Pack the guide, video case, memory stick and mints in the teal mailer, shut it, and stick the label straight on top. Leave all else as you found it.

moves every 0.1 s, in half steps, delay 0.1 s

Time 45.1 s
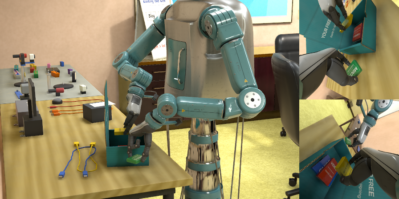C513 R474632690458591498505500400029t515516624i515576625m506545563e471582784 L485642644482596477579500439026t515483624i516427625m507455563e583594639

R504552500 Lt500494499m500500502
R502554500 Li500506499
R502546500 Lt500492499i500507499
R500534500 Lt501491499i501508498m500500499
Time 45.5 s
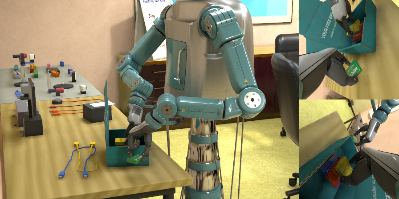C513 R475643690458591498505500400029t515516624i515576625m506545563e475586784 L485642644482596477579500439027t515483624i515427625m506455565e583594639

R500522500 Lt501489499i501510498
R500512500 Lt501488499i501511498
R500506500t500507499i500493499 Lt501487498i501512498
Rt500501500i500499500 Lt501486498i502513498
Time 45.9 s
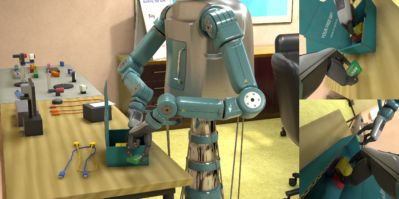C513 R475647690458591498505500400029t515516624i515576625m506545563e476587784 L485642644482596477579500439026t515482625i515427625m507455564e583594639

R500498500t500499500i500501500 Lt500491499i501509499m500499499
R500496500t500499500i500502500 Lt500495499i501506499
Rt500498500i500502500 Li500506499m500500501
Rt500497500i500502500 Lt500494499
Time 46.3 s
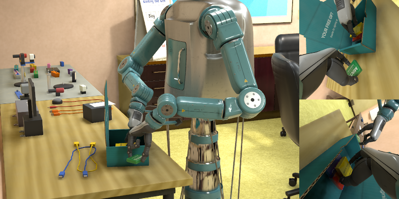C513 R475646690458591498505500400032t515514624i515578626m506545563e476587784 L485642644482596477579500439027t515483624i516427625m506455563e583594639

Rt500496500i500503500 Lm500501502
Rt500498500m500499504
Rm500499507
R500494500t500501500m500499507
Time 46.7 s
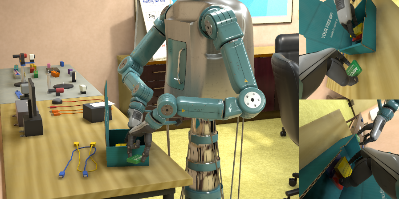C513 R475646690458591498505500400036t515511624i515581626m506544567e476587784 L485642644482596477579500439027t515483624i515427625m506456565e583594639

R500484500m500500506e490490501
R500468504m500500504e482484503
R499450508m500500503
R495438520502494498500t500506500i500494500m500500502
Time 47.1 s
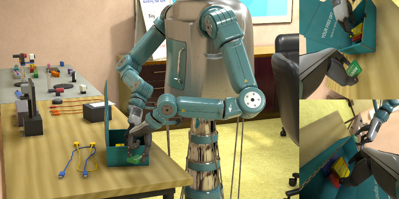C513 R475640691458591498505500400035t515512624i515581626m506543573e473584785 L485642643482596477579500439027t515483624i515427625m506456565e583594639

R488432537502486496500t500511500i500489500
R484438557504476494500t500501500i500498500
R481444575505470492500t501505499i501495499m500500499
R478450588505466490500t500501500i500496500m500500501
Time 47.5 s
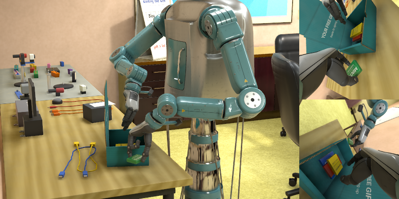C513 R472626702462592494521502402026t515518624i515575625m506543574e464572797 L485642644482596477579500439027t515483624i515427625m506456565e583594639

R478454592505464490500t500504500
R476454594505464490500t500503500i500497500m500500501
R474452592507464489500t500504500
R470452588507466489500t500504500i501494499m500500499
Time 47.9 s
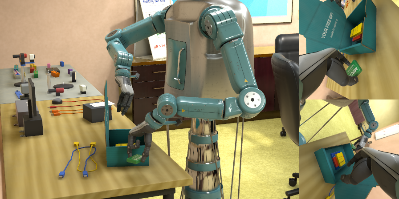C513 R468617719470595489543503410020t515522624i515570625m506543575e460557812 L485642644482596477579500439027t515483624i515427625m506456565e583594639

R462454585505466490500t500501500i500499500m500501500
R449456580505468490500t500502500i500498500
R439458572505468490500t499500500i499502500
R430460567505466490500
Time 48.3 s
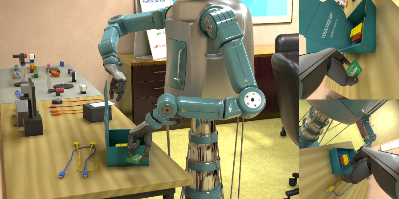C513 R460607737480597486564503423016t515524624i516568625m506544574e462540827 L485642644482596477579500439027t515483624i515427625m506456565e583594639

R422464565505464490500
R418466564505464490500e489484487
R416470562505464492500
R421472555505468492500
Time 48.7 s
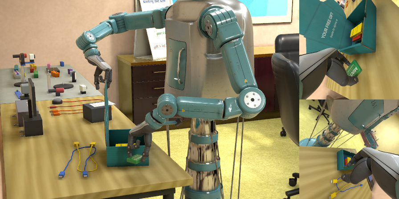C513 R442599753492599485584499445017t515524624i515569625m506544575e461536827 L485642644482596477579500439027t515483624i515427625m506456565e583594639

R429476549505470492500
R445482540506476494500
R462490527506484496500
R477494516504492498500
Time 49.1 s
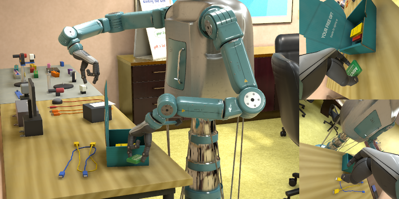C513 R431594761499599487592495460017t515524624i515569625m506544575e457536820 L485642644482596477579500439027t515483624i515427625m506456565e583594639

hold
hold
hold
B498503497
B493512487
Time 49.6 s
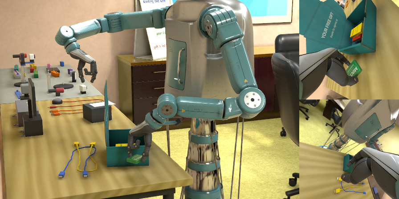C513 R430594762500599488592495461017t515524624i515569625m506544575e458535819 L485642644482596477579500439027t515483624i515427625m506456565e583594639

B486525474
B479538462
B475547453
B474550449
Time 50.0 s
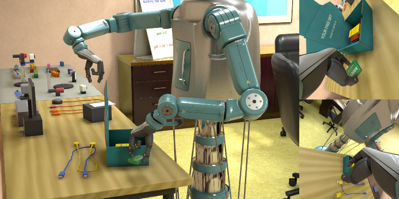C513 R443594763499599488588495453017t515524624i515569625m506544575e480535817 L488642640480596478573500432027t515483624i515427625m506456565e585594624

B475549450
B477544456
B481535465
B488522476
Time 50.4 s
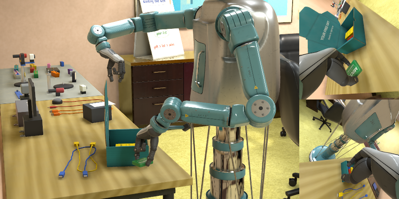C513 R465594762497599488580496441017t515524624i515569625m506544575e507535810 L492642634477596482563500422027t515483624i515427625m506456565e585594605

B495509489
hold
hold
hold
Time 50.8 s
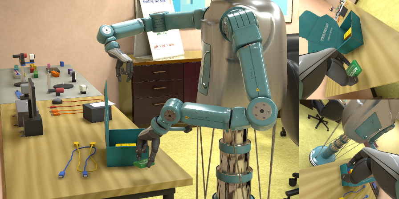C513 R469594762496599488579495438017t515524624i515569625m506544575e511535810 L492642633477596482560500420027t515483624i515427625m506456565e584594603

hold
hold
hold
L497494508500504500500
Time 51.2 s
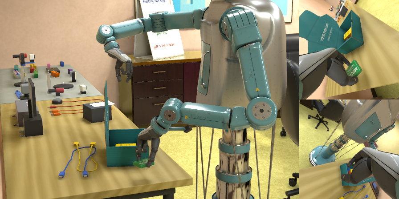C513 R469594762496599488579495438017t515524624i515569625m506544575e511535810 L492642633476596482560500420027t515483624i515427625m506456565e584594603

L493486518500508500500
L488476535500512500500
L483466551500518500500
L478460566500522500500
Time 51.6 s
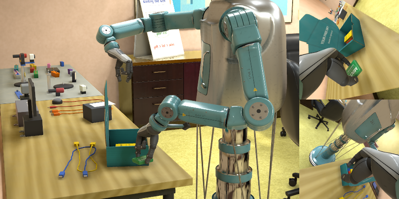C513 R469594762496599488579496438017t515524624i515569625m506544575e511535810 L490638638475596484555500416027t515483624i515427625m506456565e579595603

L475458576500526500500
L475462584500524500500e438514530
L476470586500522500500e439516540
L474482588502524500500e437512544
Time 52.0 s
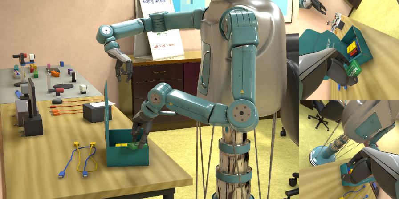C513 R469594762496599488579496438017t515524624i515569625m506544575e511535810 L486631653473595488541500409027t515483624i515427625m506456565e569597606

L472492588502526500500
L472500590500528500500
L472504590500528500500
L473504582500524500500t500492499i501507499
